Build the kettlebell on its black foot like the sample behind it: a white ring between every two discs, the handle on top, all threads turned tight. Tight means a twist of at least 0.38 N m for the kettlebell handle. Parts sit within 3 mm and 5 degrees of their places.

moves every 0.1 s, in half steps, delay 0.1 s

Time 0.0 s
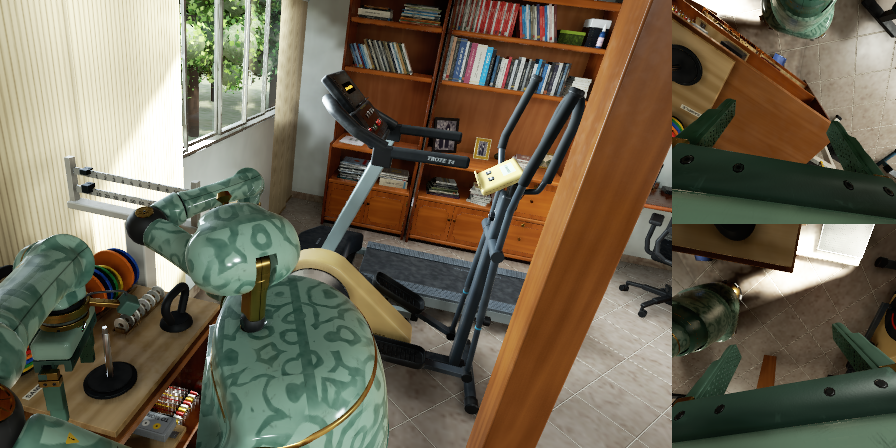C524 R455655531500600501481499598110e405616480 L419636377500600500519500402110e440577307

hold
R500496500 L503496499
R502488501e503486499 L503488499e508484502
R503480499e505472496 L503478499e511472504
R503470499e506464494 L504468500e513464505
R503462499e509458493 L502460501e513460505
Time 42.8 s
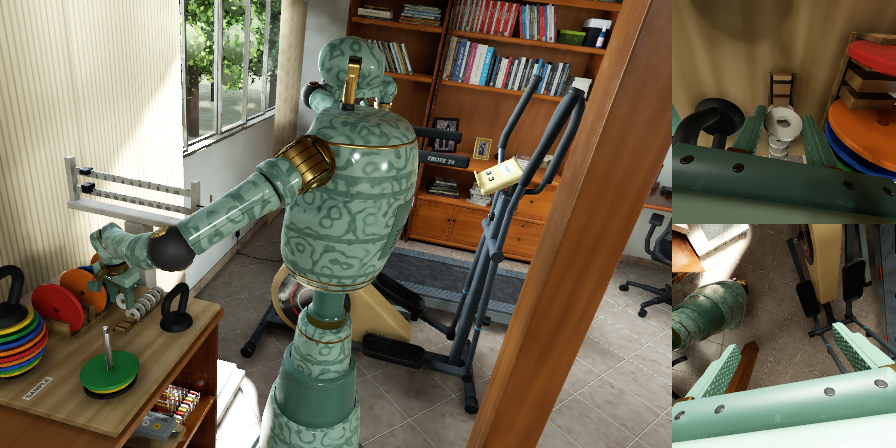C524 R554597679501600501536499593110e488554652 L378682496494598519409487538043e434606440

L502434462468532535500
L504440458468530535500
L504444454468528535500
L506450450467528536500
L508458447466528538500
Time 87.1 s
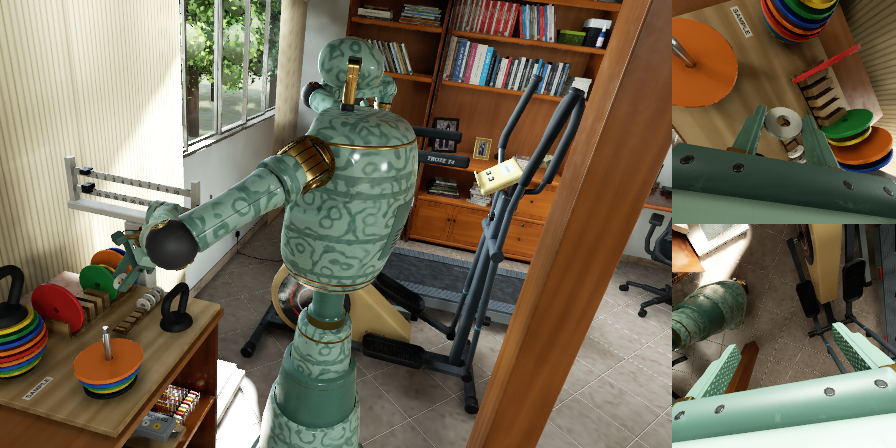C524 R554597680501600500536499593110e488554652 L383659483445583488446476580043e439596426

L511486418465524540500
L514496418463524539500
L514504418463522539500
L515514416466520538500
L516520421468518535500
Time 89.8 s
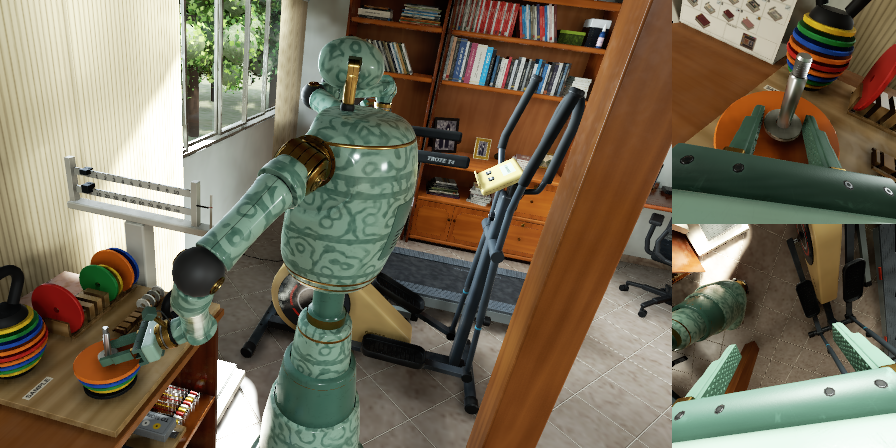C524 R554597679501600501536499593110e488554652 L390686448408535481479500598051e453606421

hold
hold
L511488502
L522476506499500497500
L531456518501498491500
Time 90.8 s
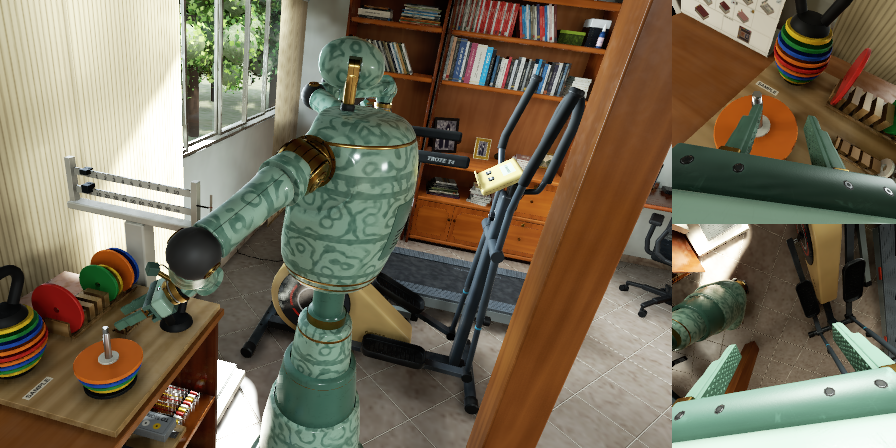C524 R554597680501600501536499593110e488554652 L392663463420557482480503598051e451591415

L415460566504520474500
L403476561503524476467
L399496557504528477500
L399514549504530477500e452504541
L404534541502532478500
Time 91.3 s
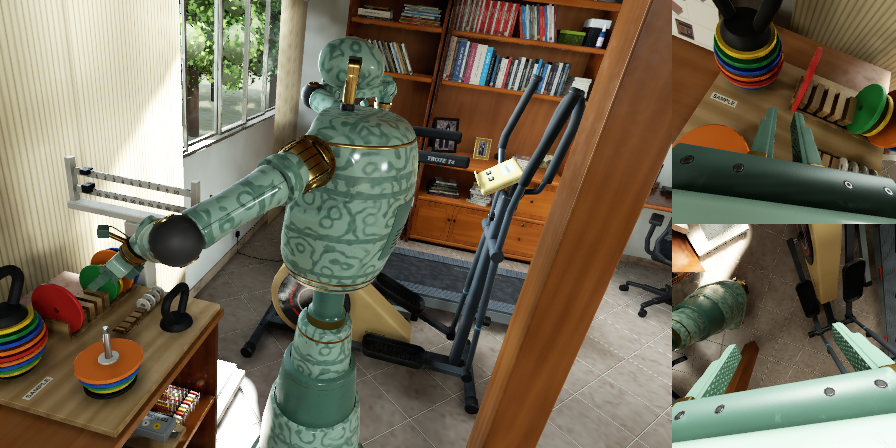C524 R554597680501600501536499593110e488554652 L369659478432573499502502600018e444591420

L416544532501532479500
L443542518501522487500
L471532506
L490520501500502500500
hold
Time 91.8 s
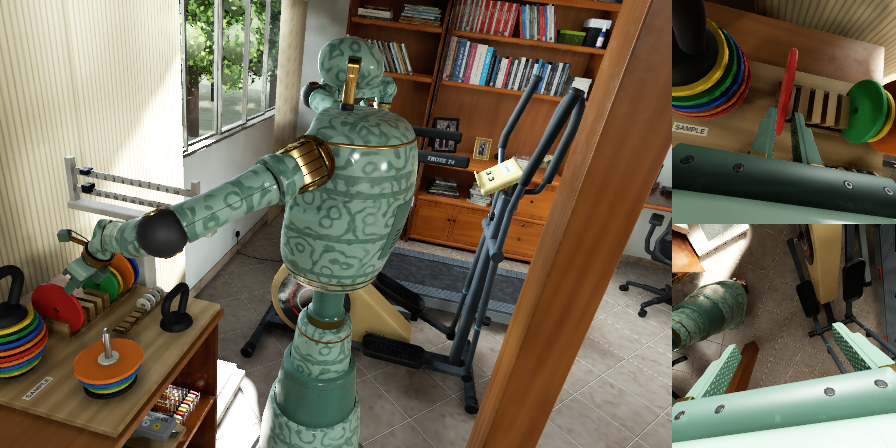C524 R554597680501600500536499593110e488554652 L353668485442581512521500598018e433594432

hold
hold
L496506500
L493512500503498499500
L489518503
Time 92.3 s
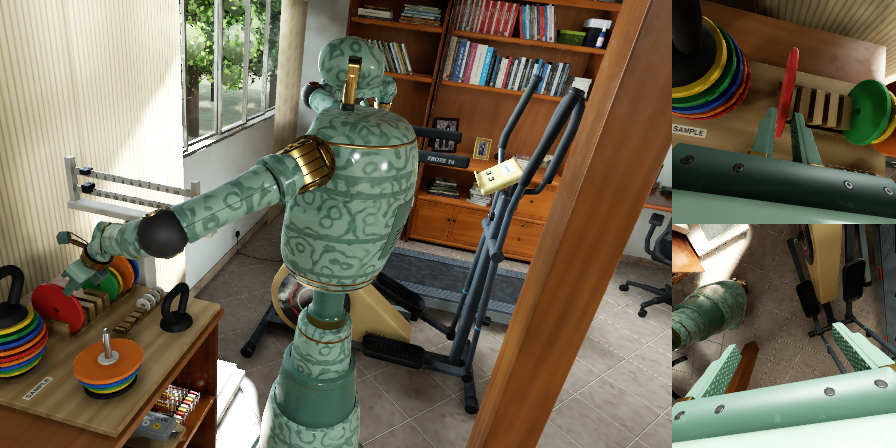C524 R554597679501600501536499593110e488554652 L352670485442581513520499598018e433595433

L483524501
L475534504
L472540504
L476536505
L482526503
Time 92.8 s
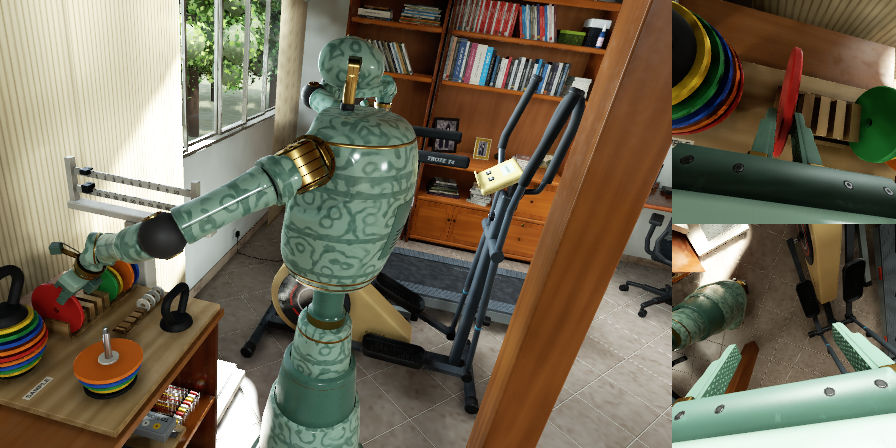C524 R554597680501600501536499593110e488554652 L346678486443581513520499598018e430599440

L490514501
L497504501
L498500499
L500500500
L500500500500500500482
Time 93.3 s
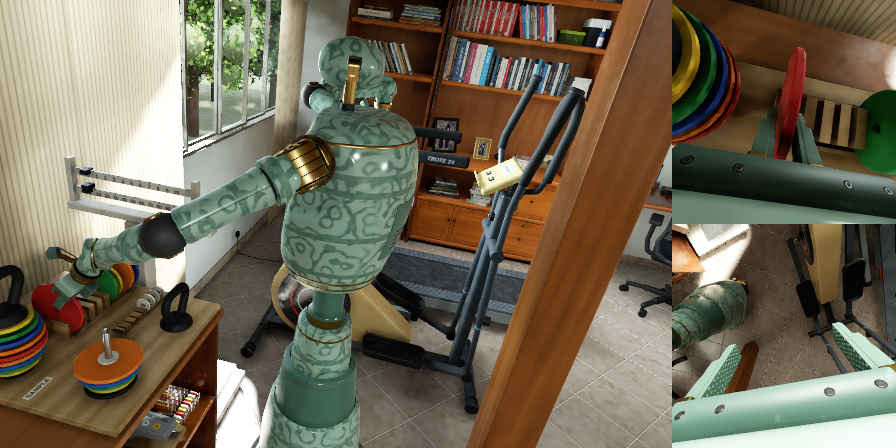C524 R554597679501600501536499593110e488554652 L344681486442581513520499598018e429602444

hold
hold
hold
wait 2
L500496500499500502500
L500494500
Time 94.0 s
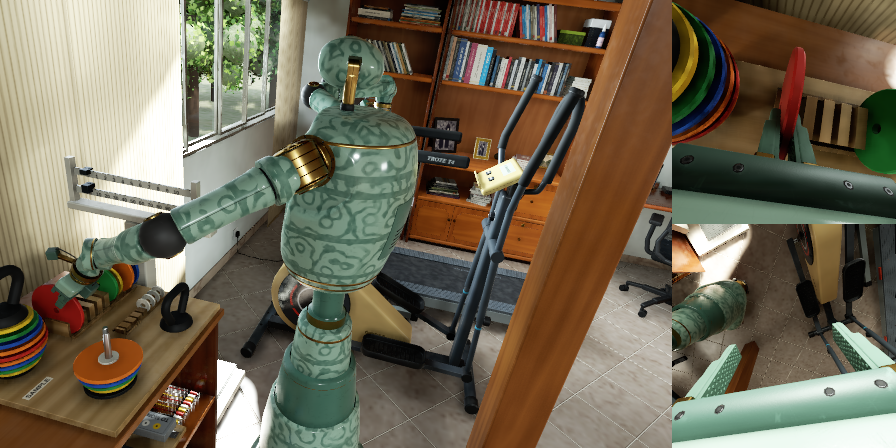C524 R554597679501600501536499593110e488554652 L344682486443581513520499598010e429602444

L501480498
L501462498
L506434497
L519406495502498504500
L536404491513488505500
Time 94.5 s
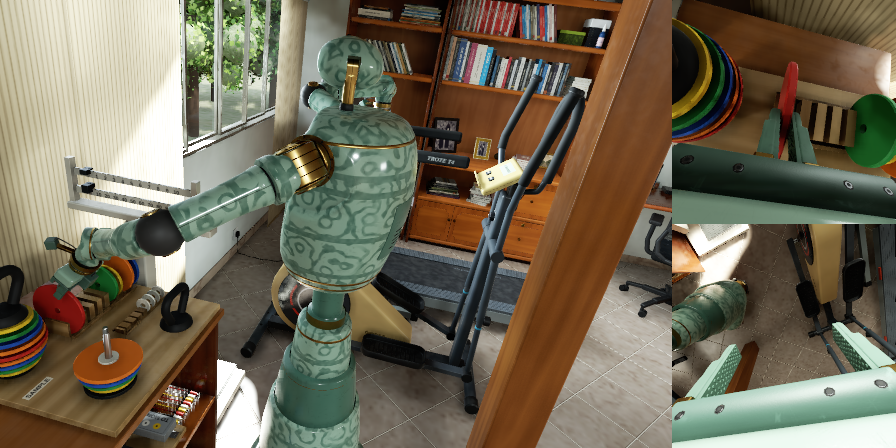C524 R554597680501600501536499593110e488554652 L345672486442581513520499598011e429598441

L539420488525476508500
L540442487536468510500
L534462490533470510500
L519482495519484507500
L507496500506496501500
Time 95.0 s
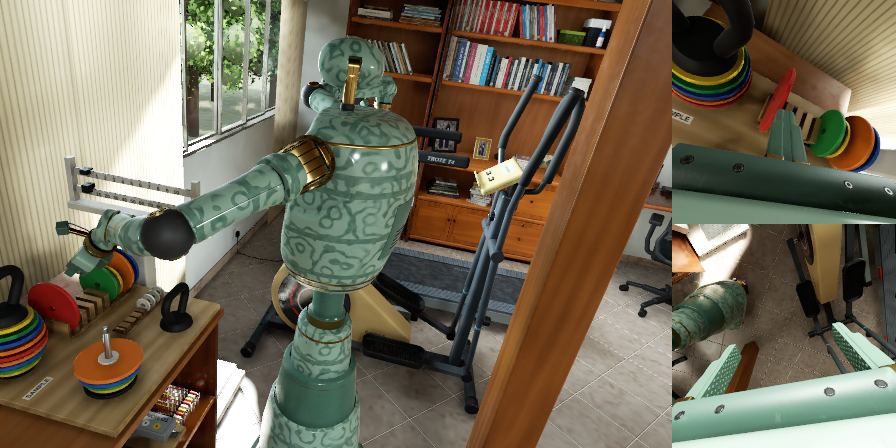C524 R554597679501600501536499593110e488554652 L354654483433572518499476597000e438590425

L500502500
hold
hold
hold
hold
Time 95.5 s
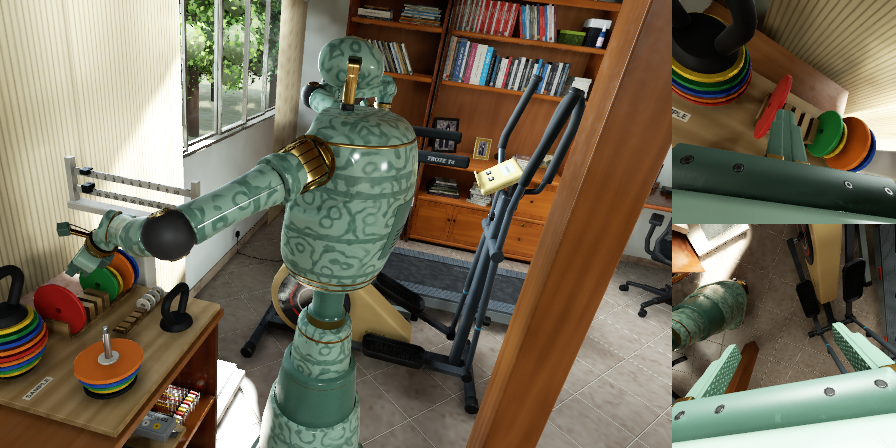C524 R554597679501600501536499593110e488554652 L355655483433572518499474597000e439590424

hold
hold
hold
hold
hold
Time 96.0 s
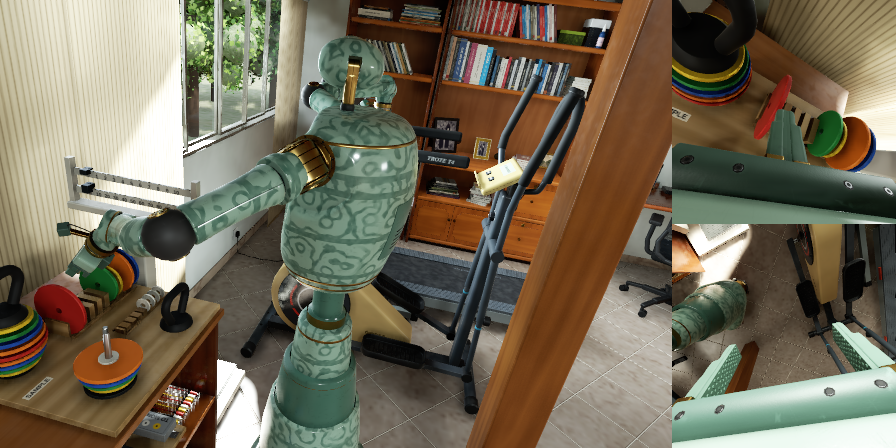C524 R554597679501600501536499593110e488554652 L355655483433572518499475597000e439590424

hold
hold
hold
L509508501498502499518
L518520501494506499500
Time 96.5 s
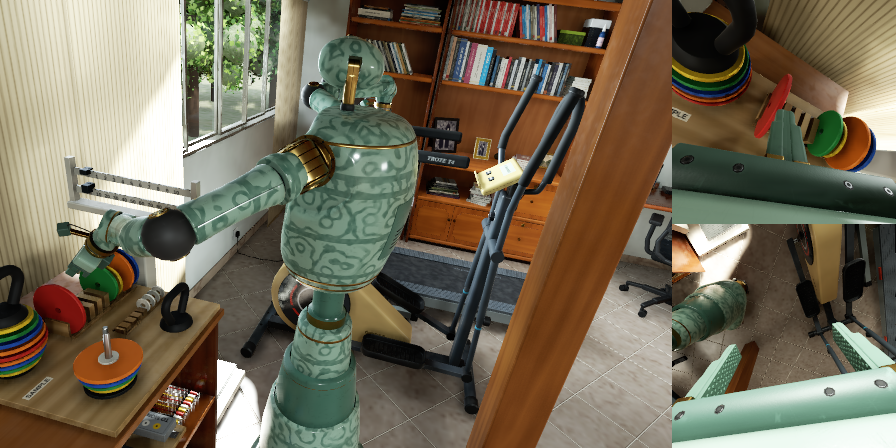C524 R554597680501600501536499593110e488554652 L355655483433572518499475597012e439590424

L521528503484514495500
L517534503475522492500
L499536502472526493500
L483538501473524491500
L478532501481516493500
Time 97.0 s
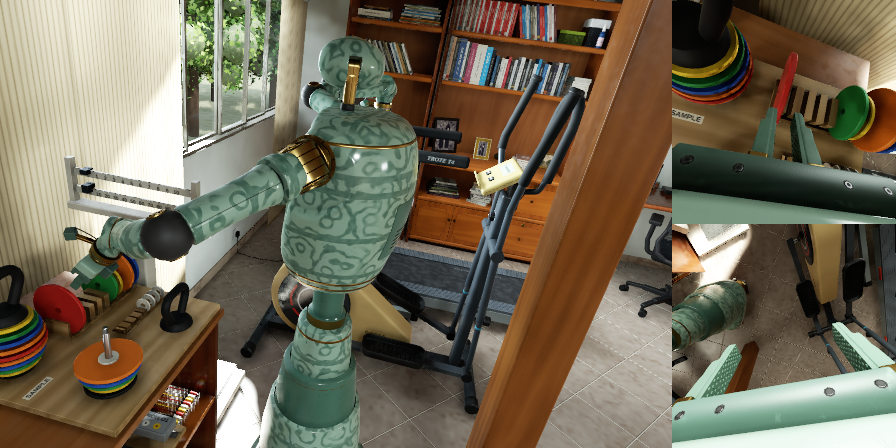C524 R554597679501600501536499593110e488554652 L357664484440579514515493599018e437592426

L484524500490508497500
L494514499496504500500
L500504500
hold
hold
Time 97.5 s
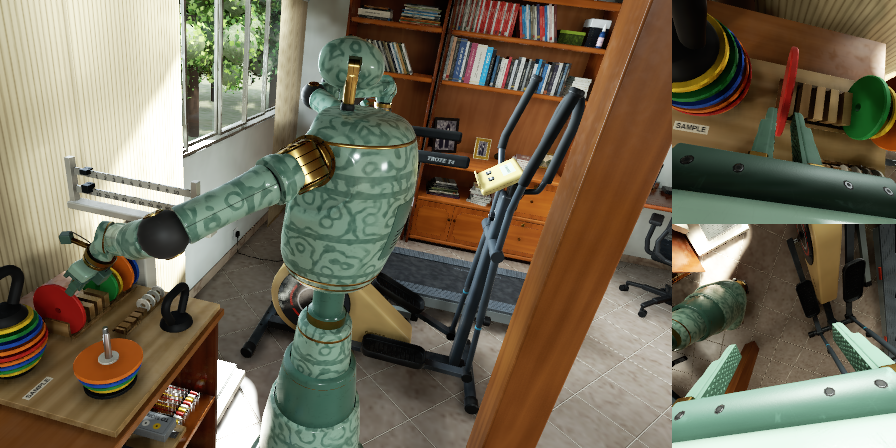C524 R554597679501600501536499593110e488554652 L354669484442581512521500598018e434594431

L496504502503498499500
L492510502
L486518504
L482526503
L476534505
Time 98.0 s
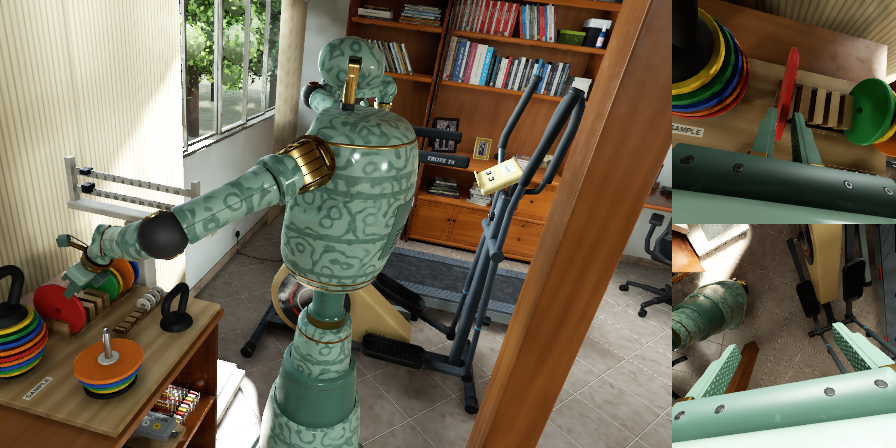C524 R554597679501600501536499593110e488554652 L352672485443581513521499598018e433596433

L473540507
L476534505
L482524503
L490514501
L496506500
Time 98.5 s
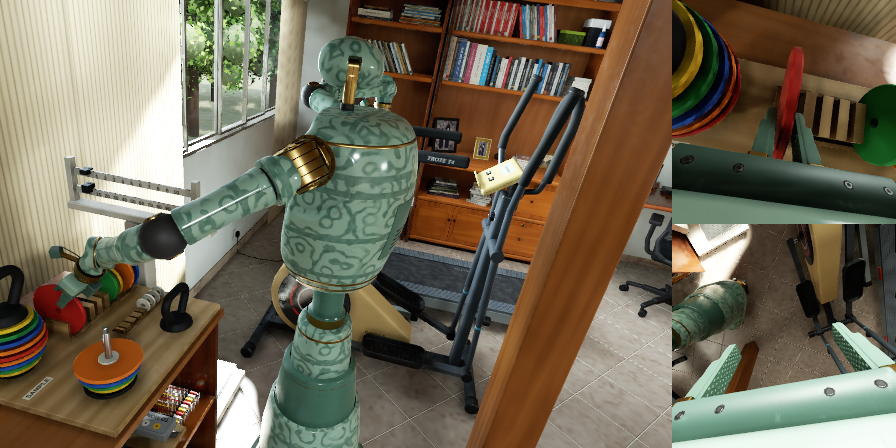C524 R554597680501600501536499593110e488554652 L346681486443581513520499598018e430601442

hold
hold
L500498500500500500482
hold
hold
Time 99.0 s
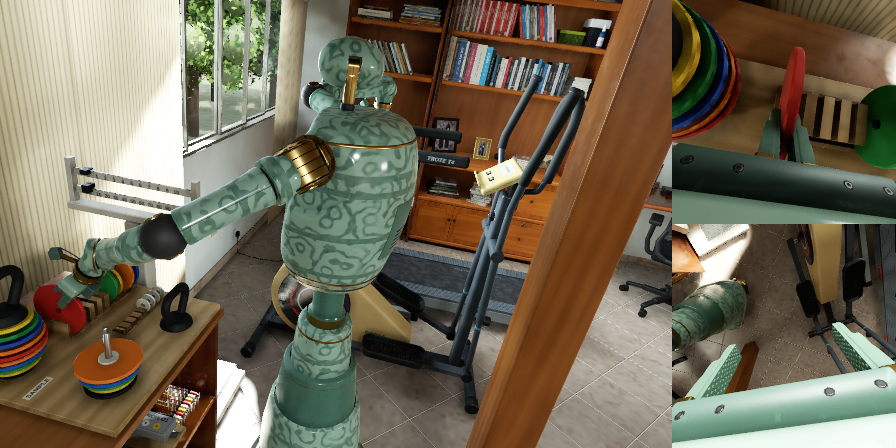C524 R554597680501600501536499593110e488554652 L345681486443581513520499598010e429601443

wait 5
L500496500
hold
hold
L500480500
L503462499
L505432499
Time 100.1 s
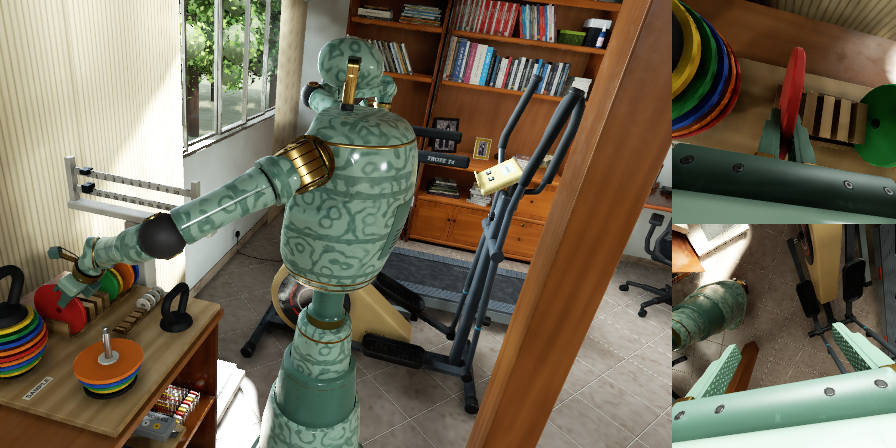C524 R554597679501600501536499593110e488554652 L346680486444582513520499598010e429601443

L518404497504498505500
L530392492515486509500
L539402488528476512500
L539422486536468514500
L536440486539464516500
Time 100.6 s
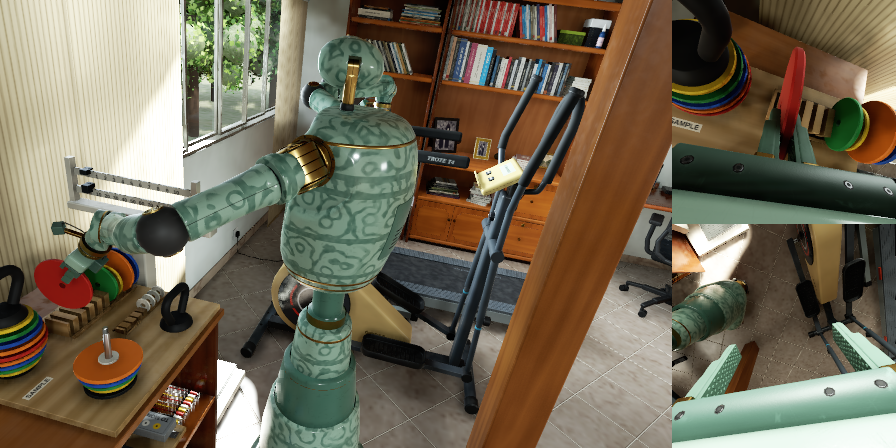C524 R554597679501600501536499593110e488554652 L353658484439577516508486599010e435591429

L539454486544464517500
L541460482544466517500
L544466480544466517500
L545470478544466517500
L548478475543468518500
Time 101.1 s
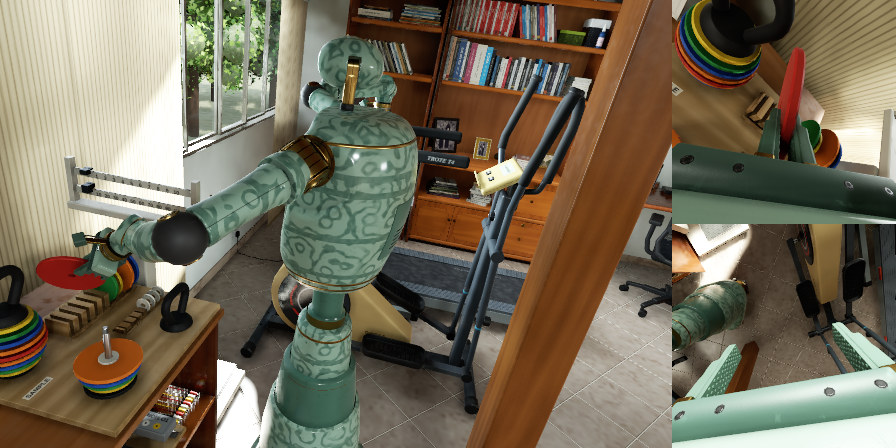C524 R554597679501600501536499593110e488554652 L364649479423560520480447583010e447587416

L550482471543470521500
L552488468544472524500
L554494464543472525500
L556502461543472525500
L557510455542474527500
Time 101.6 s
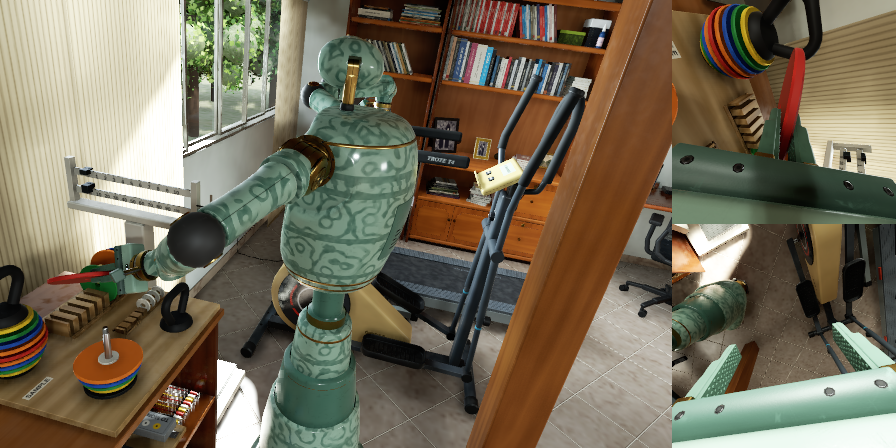C524 R554597679501600501536499593110e488554652 L378647469408536515474415547010e456583410

L557520447542474532500
L557530443538474534500
L558540441536474533500
L555544442531476530500
L544538454518484520500
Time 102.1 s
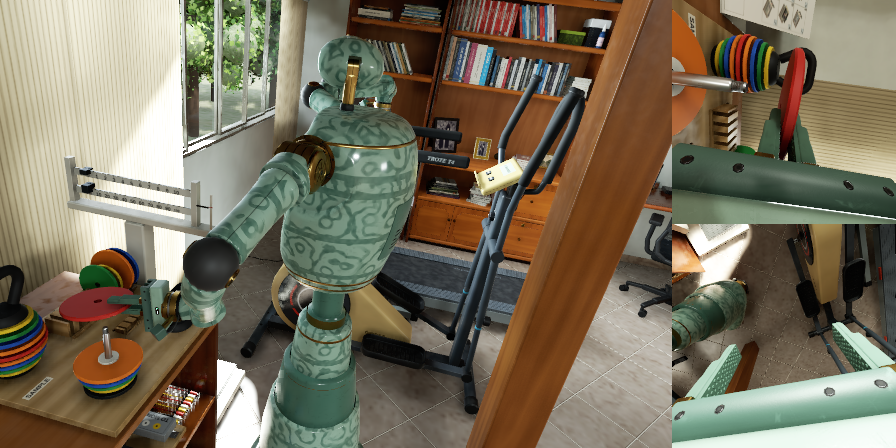C524 R554597679501600501536499593110e488554652 L393656454400507499493400506010e462594410

L530524469507494511500
L514508485
L505498496500498504500
L500492500
hold
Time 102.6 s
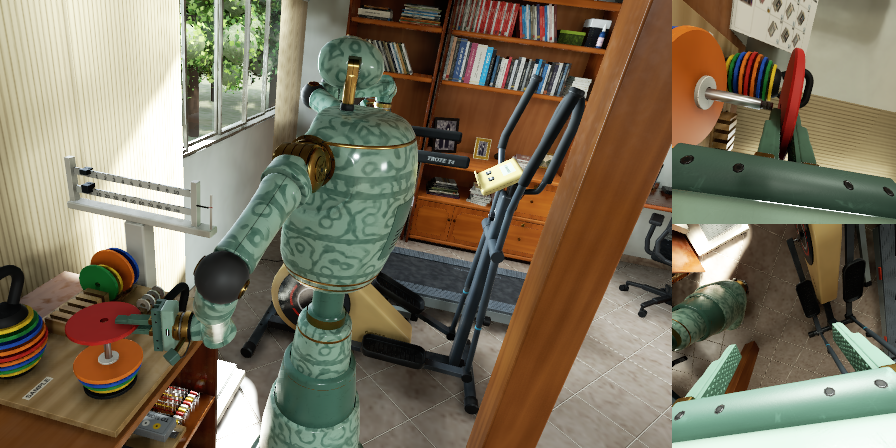C524 R554597679501600501536499593110e488554652 L398662448400502493498400499010e466601412

L500494500
L502502501
L502510504
L501518503
L502526501e500530516
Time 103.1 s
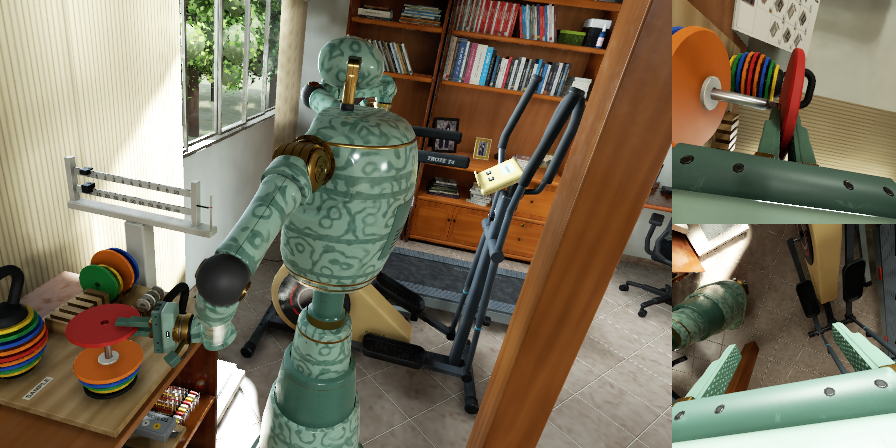C524 R554597679501600501536499593110e488554652 L398664448400502493498400500010e466603412

L503540499
L502550501
L502552501
L502546501
L502528501
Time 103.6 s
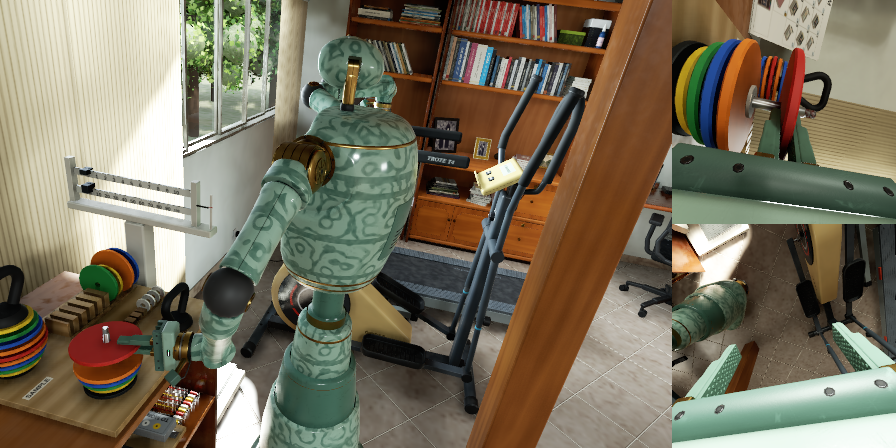C524 R554597679501600501536499593110e488554652 L398678448400502493498400500010e468613418

L502512501500500504510
hold
L503498499
hold
hold
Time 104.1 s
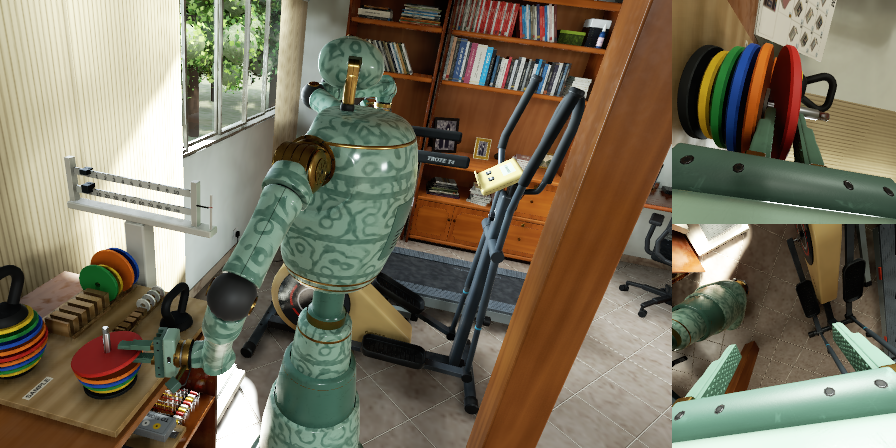C524 R554597679501600501536499593110e488554652 L398682448400501493499400500021e468617421

hold
L516496500
L533496503
L548496505
L560494505
L563484507500500500500
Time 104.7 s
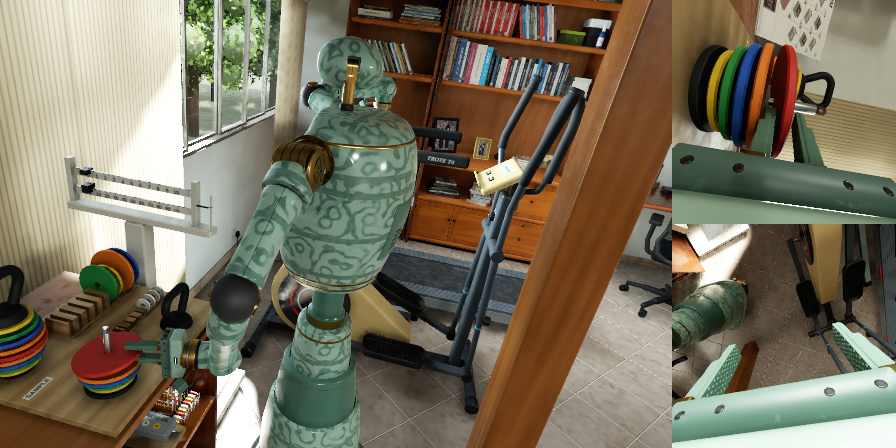C524 R554597679501600501536499593110e488554652 L403682449400500493500400500021e471617420

L558474511501500494500
L542454523503502479500e487440462
L524442538505506461500
L497442552506508450500
L477450563508508447500
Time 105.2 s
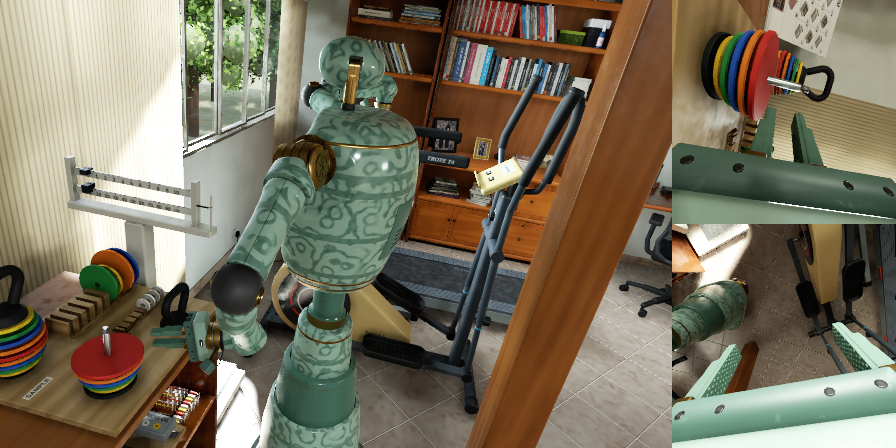C524 R554597679501600501536499593110e488554652 L416672454401517496484401498020e471605412

L459462573509510445500
L448472581509512445500
L440486585511514446500
L436500588511516446536
L433514590513516447500
